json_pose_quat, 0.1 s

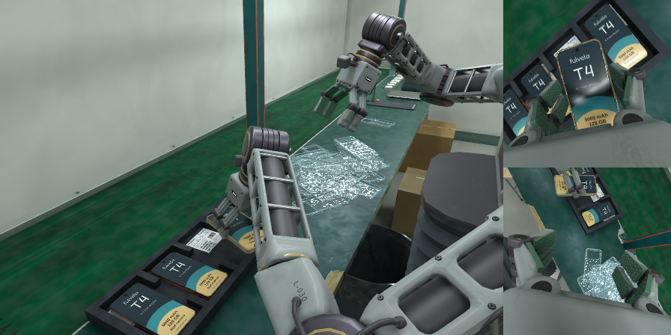R 462 -102 297, 33 37 -87, 75 -66 0, 104. L 584 161 114, 40 -14 -90, -35 -94 -1, 81. Camera 202 712 565, 47 -77 -43, -86 -52 -2
{"right": {"position": [0.462, -0.102, 0.297], "rotation": [0.106, -0.882, -0.395, -0.233], "gripper": 0.104}, "left": {"position": [0.584, 0.161, 0.114], "rotation": [0.032, 0.960, -0.173, 0.216], "gripper": 0.081}}

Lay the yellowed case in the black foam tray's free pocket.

{"right": {"rotation": [0.107, -0.882, -0.395, -0.233]}, "left": {"position": [0.610, 0.162, 0.112], "rotation": [0.015, 0.970, -0.097, 0.222], "gripper": 0.068}}
